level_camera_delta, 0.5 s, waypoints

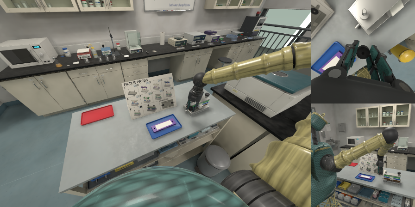R 266 553 533, 1 100 0, 84 0 -55, 33. Base. Head -14 44. Camera 687, 0 69 72, 100 0 0

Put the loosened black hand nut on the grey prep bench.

R490572459500599500491 B500500500
